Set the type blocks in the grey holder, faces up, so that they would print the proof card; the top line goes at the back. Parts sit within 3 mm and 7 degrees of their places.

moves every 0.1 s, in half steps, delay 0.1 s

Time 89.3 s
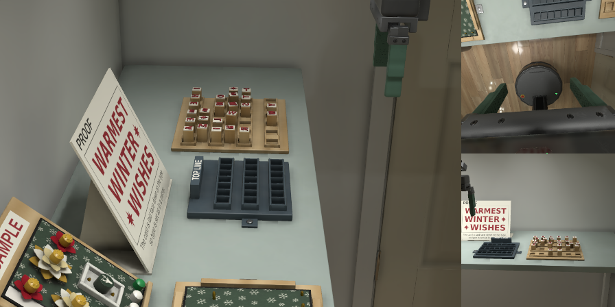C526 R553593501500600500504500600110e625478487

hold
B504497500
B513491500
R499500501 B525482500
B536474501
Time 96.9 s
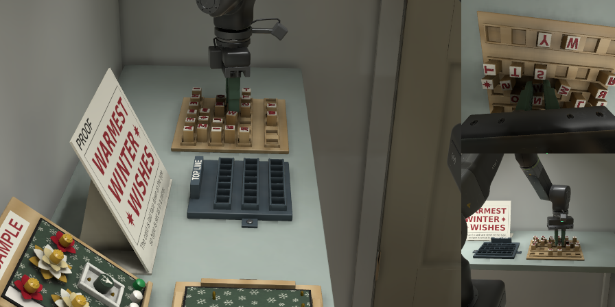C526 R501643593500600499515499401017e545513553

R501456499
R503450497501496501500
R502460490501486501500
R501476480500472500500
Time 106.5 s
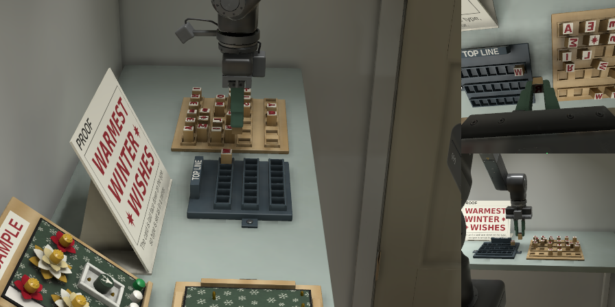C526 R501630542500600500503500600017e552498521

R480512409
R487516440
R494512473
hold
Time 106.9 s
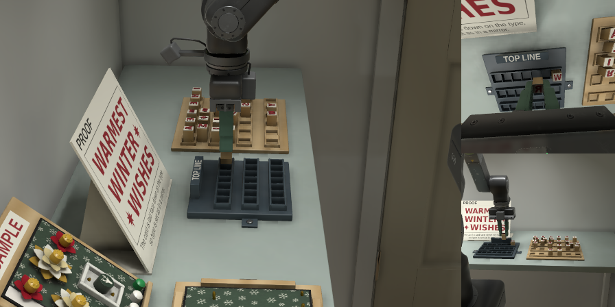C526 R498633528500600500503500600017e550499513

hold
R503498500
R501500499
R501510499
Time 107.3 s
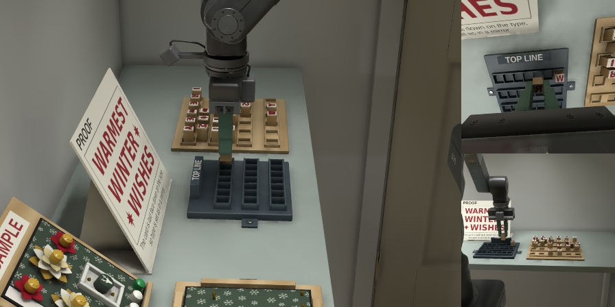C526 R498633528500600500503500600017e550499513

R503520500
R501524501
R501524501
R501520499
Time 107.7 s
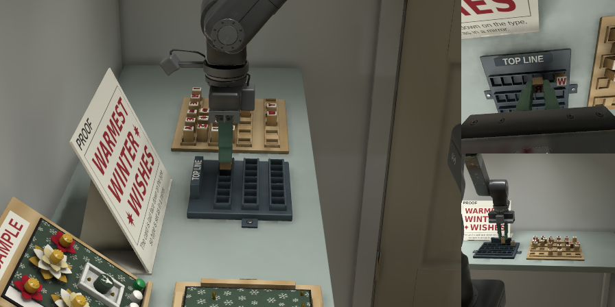C526 R498638528500600500503500600017e547502513

R501516499
R503514500
R501514501
hold
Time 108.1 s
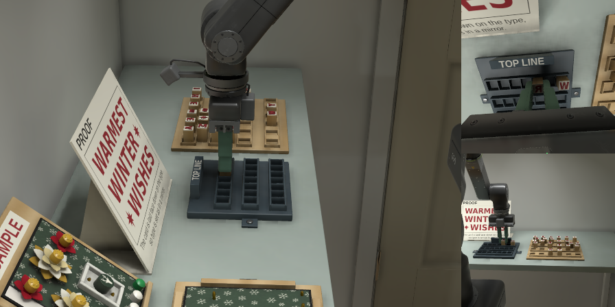C526 R498642528500600500503500600017e544504513

hold
hold
R503498500500502500510
hold
hold
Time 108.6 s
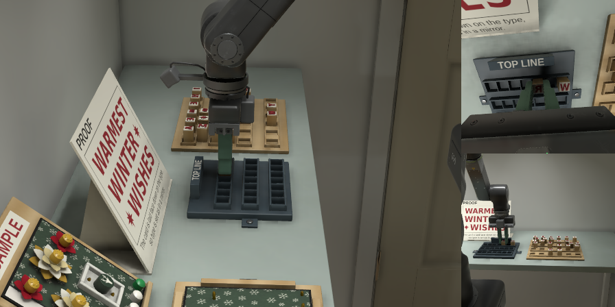C526 R498642528500600500504500600017e544505513

hold
hold
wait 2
R501478499
R501462501
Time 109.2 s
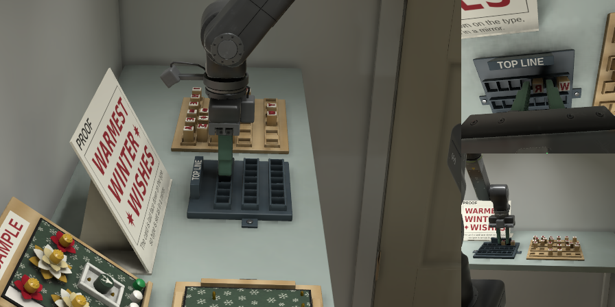C526 R498641528500600500504500600027e545504513

R498460516
R493472534
R484480559500502500500
R479486583500504500500
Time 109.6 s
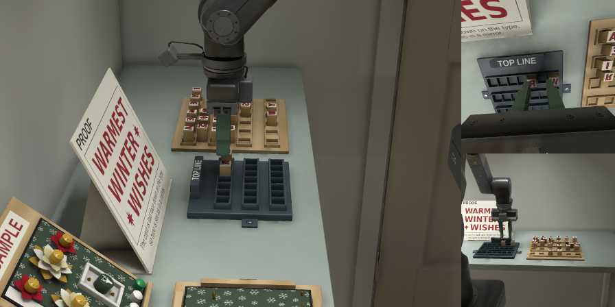C526 R496634535500600500505500600027e548501517

R476492597500506500500
R475498604501506501500
R475504601501506501500
R479510591
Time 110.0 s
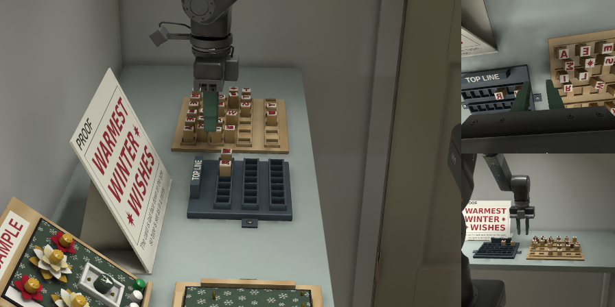C526 R490634556500600500509500600027e545505529

R484516567500504500500
R490518545
R495512521
hold
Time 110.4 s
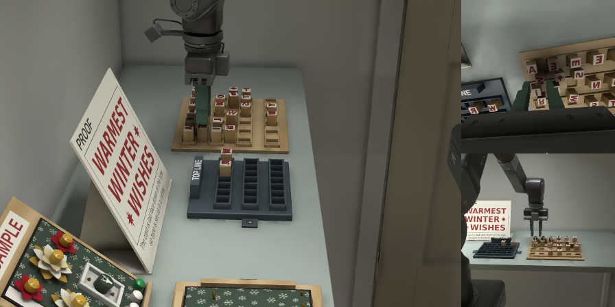C526 R487637567500600499511501599027e542510536

hold
hold
hold
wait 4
R501514499
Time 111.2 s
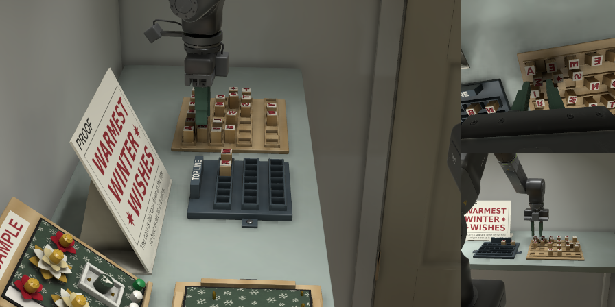C526 R487637567500600500511500599027e542510536

R501528499
R501528499
R501518499500500500483
R501508499
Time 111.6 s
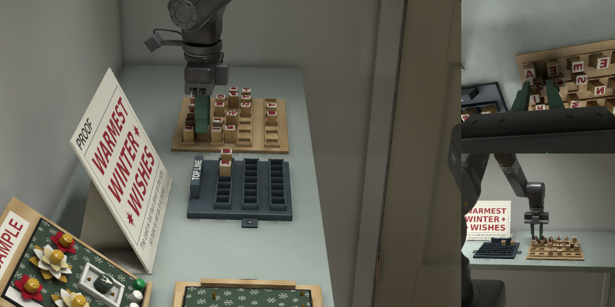C526 R487642567500600500511500599027e539513536

R501504499
hold
hold
hold
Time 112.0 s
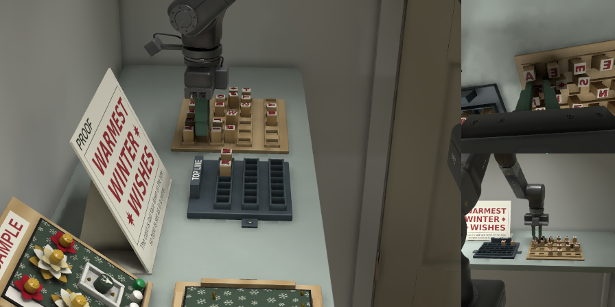C526 R487643567500600499511501599017e539513537

R501498499501500501493
hold
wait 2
R501486499
R501472499
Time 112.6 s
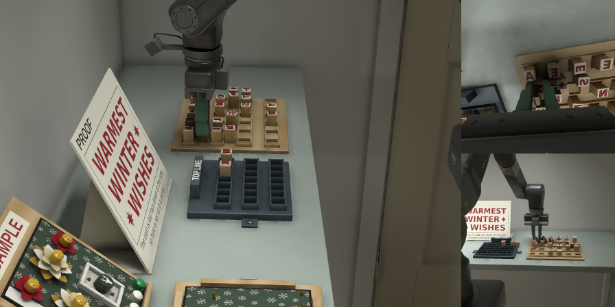C526 R487643567499600500511500599017e539513536

R503456500
R503450497500498500500
R506460486499486499500
R506474469500470500500
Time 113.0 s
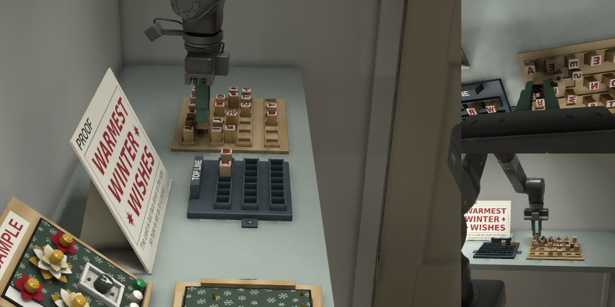C526 R487634567499600500509500600017e544507535

R513482447501446499500
R519484427501424499500
R522490413500410500500
R522494407499402501500
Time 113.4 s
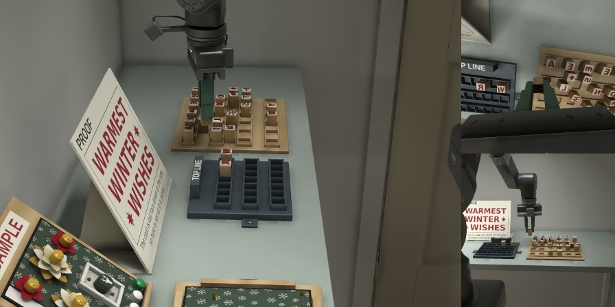C526 R490631554500600500465500594017e547503526

R522496404500400500500
R522498404500400500500
R522504410500406500500
R521508420500414500500
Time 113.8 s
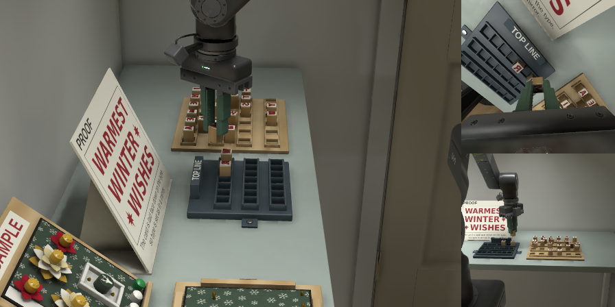C526 R495630534500600500411500546017e550499515

R517512440499434499500
R510514461499456499500
R505510482499480501500
R503502494499494501500
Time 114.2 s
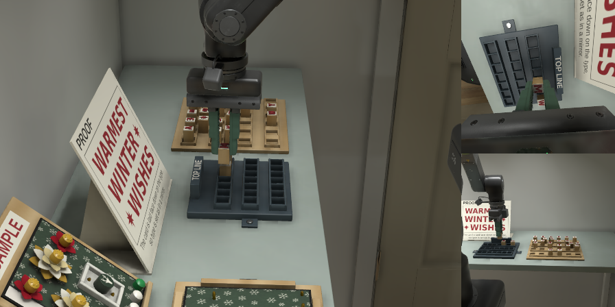C526 R497633523500600500400500505017e550499510

hold
hold
hold
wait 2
R501500501
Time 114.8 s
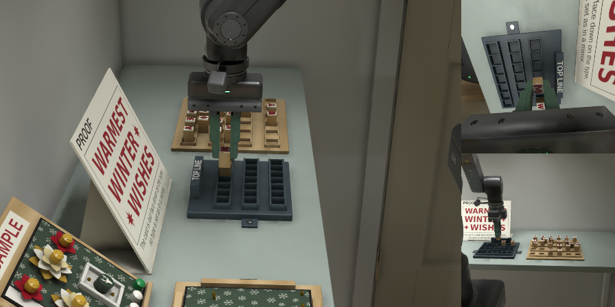C526 R497633523500600500400500504017e550499510

hold
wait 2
R503510500
R503520500
R503524500
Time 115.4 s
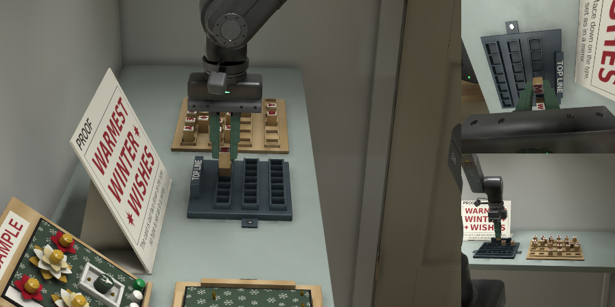C526 R497635523500600500400500504017e549501510

R503522500
R503520500
R501518501
R501514501
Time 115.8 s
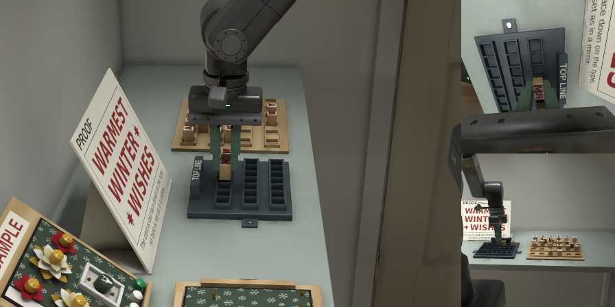C526 R498640523500600500400500504017e546503510

R503512500
R503508500
hold
hold
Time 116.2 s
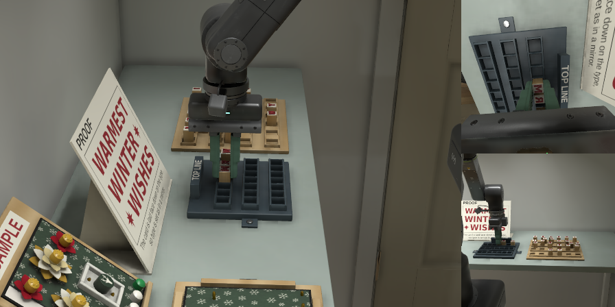C526 R497642523500600500400500504017e545504510

R503498500500500500510
hold
hold
hold
hold
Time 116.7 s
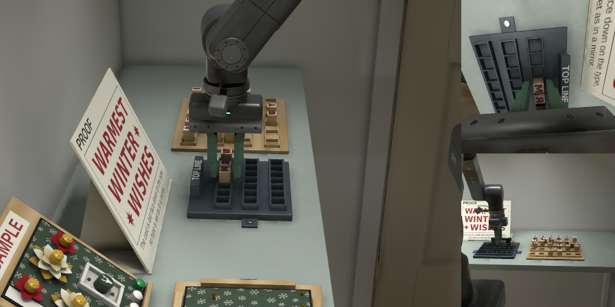C526 R497642523500600500400500504027e545504510

R500498500
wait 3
R503480500
R500462503
R495460515
R489472535
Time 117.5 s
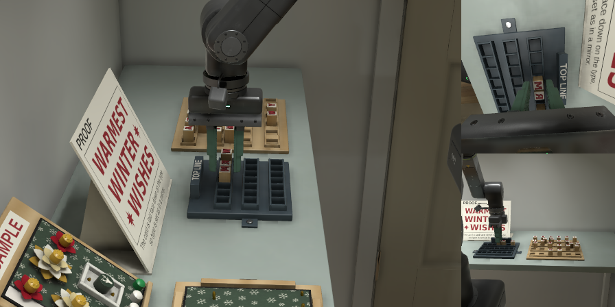C526 R497637523500600500400500504027e548501511

R476480564
R465486588
R460492606
R460498612501498499500
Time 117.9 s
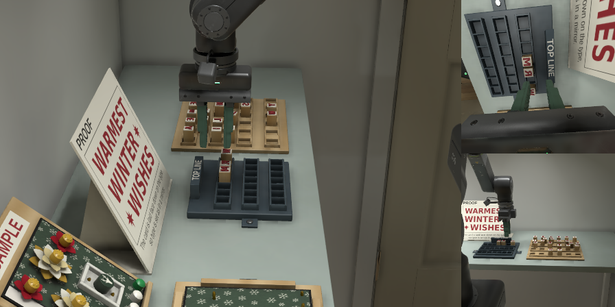C526 R491633538500600499400500504027e546503521

R460504609
R463510598
R472516576
R482518548
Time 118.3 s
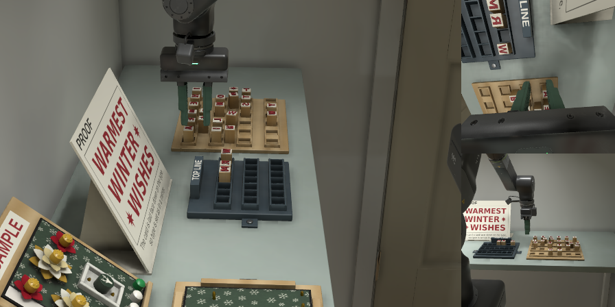C526 R483635560501600500400501503027e540511532

R492512521
hold
hold
hold
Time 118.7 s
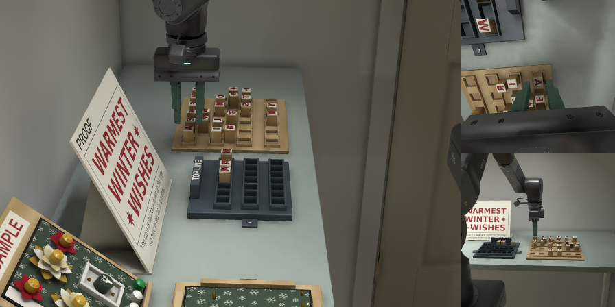C526 R481637565501600500400501503027e539513534

R501498499
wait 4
R501512499
R501528499500504500500
R501528499
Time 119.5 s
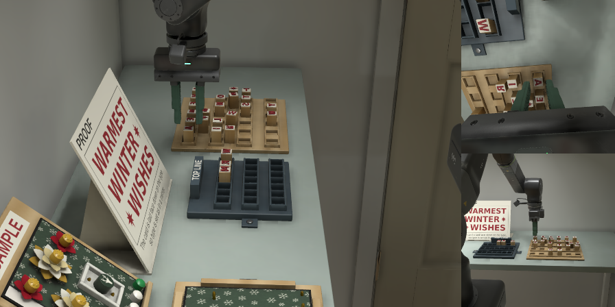C526 R481639565500600500400500503027e537514534

R501518499500502503483
R501508499
R501504499500500500500
hold
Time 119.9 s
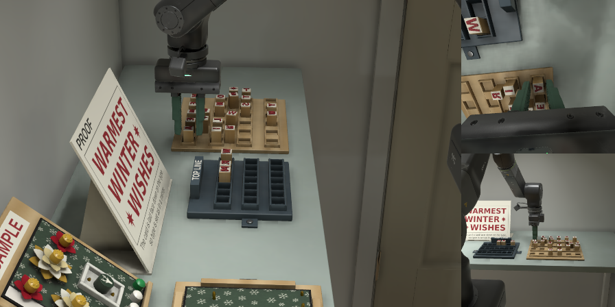C526 R481643565500600500400500505027e536516535

hold
hold
hold
hold
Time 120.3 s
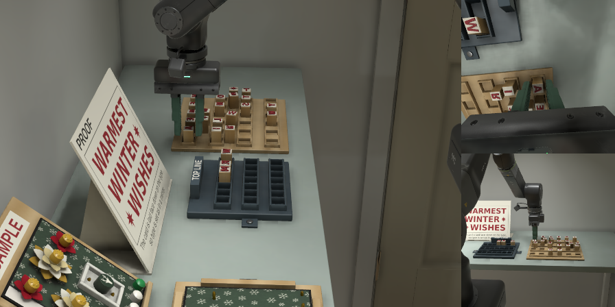C526 R481643565500600500400500505017e536516535

hold
R501486499500500500493
R501472499
R503456500
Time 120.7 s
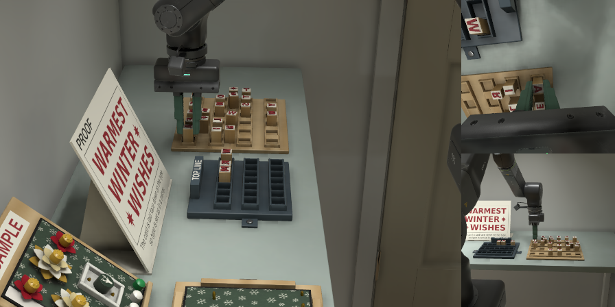C526 R481640565500600500400500505017e537514534

R504450496
R510456482
R522468462
R537480432
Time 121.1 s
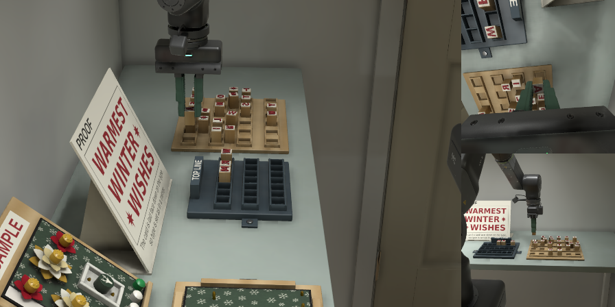C526 R483632561500600500400500505017e543508531

R551486408500498500500
R558494395
R556502400
R545512422
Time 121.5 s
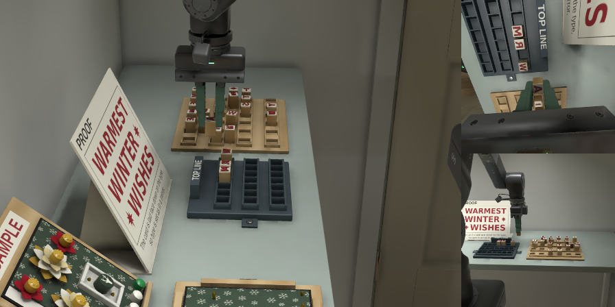C526 R494631541500600500400500504017e549500520

R530516450
R515512475
hold
hold
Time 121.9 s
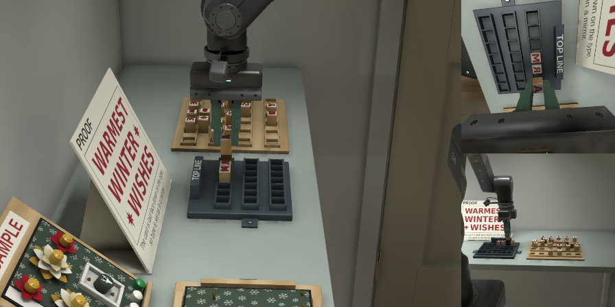C526 R498633534500600500400500504017e550500516

hold
hold
R503510500
R501522499
R501526499
